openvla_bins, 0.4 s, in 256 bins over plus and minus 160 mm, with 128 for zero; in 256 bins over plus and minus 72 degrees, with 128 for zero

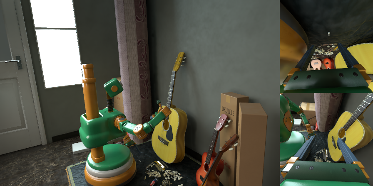R 128 179 1304, -16 28 95, 97 -15 21, 80. L -28 576 1623, 57 78 -26, 62 -19 77, 80. Camera 957, -7 -98 -19

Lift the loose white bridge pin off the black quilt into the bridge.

128 130 128 128 128 128 255 128 130 129 128 128 128 255
